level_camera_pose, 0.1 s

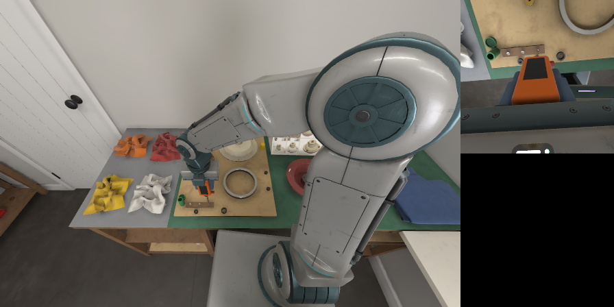R -91 534 296, 0 100 0, 100 0 -1, 42. Base. Camera 716, 0 77 64, 100 0 0
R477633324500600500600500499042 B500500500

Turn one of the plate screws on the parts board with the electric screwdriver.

R477633324500600500600500499032
